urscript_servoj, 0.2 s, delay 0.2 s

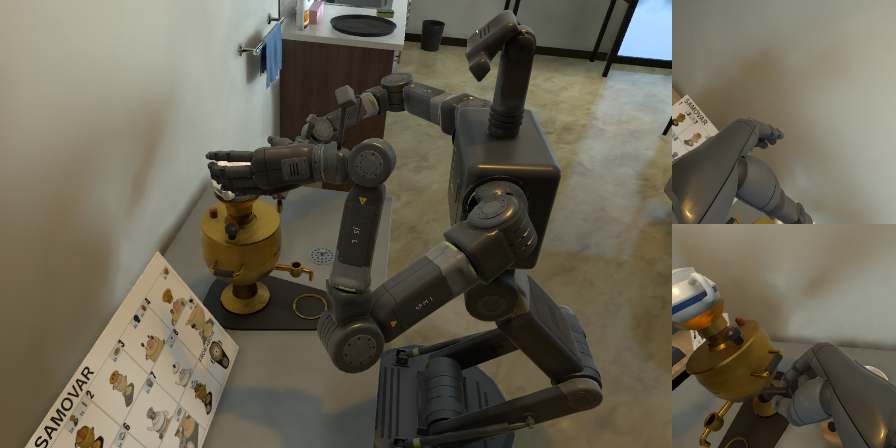R joints 82 57 -91 104 119 -19 27, 505 -85 213, -18 83 -52, 98 22 0, 0, tips 15 37 124, 16 58 126, 7 45 63, -10 42 56, -22 42 51. L joints 60 30 0 133 31 -103 103, 491 242 515, 73 -64 -24, -66 -75 -1, 96, tips 15 12 123, 21 -106 124, 4 -106 125, -13 -107 122, -28 -104 102. Torso joints 246. Base. Camera 274 960 921, 6 -80 -60, -99 -12 6
servoj([1.4280, 0.9868, -1.5940, 1.8101, 2.0751, -0.3310, 0.4728]) # right
rq_move(255) # right
set_thumb([0.015, 0.037, 0.124]) # right
set_index([0.016, 0.058, 0.126]) # right
set_middle([0.007, 0.045, 0.063]) # right
set_ring([-0.010, 0.042, 0.056]) # right
set_little([-0.022, 0.042, 0.051]) # right
servoj([1.0554, 0.5307, -0.0084, 2.3190, 0.5477, -1.7941, 1.7906]) # left
rq_move(0) # left
set_thumb([0.015, 0.012, 0.123]) # left
set_index([0.021, -0.106, 0.124]) # left
set_middle([0.004, -0.106, 0.125]) # left
set_ring([-0.013, -0.107, 0.122]) # left
set_little([-0.028, -0.104, 0.102]) # left
set_torso([0.246])
set_base([0.000, 0.000, 0.0000])

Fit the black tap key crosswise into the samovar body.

servoj([1.8952, 0.9550, -2.0497, 2.0152, 1.5607, -0.1149, 1.2369]) # right
set_thumb([0.017, 0.051, 0.120]) # right
set_index([0.018, 0.045, 0.121]) # right
set_middle([0.007, 0.044, 0.064]) # right
set_ring([-0.011, 0.042, 0.057]) # right
set_little([-0.021, 0.042, 0.051]) # right
servoj([1.0564, 0.5306, -0.0099, 2.3180, 0.5474, -1.7942, 1.7908]) # left
set_base([0.000, 0.000, -0.0002])
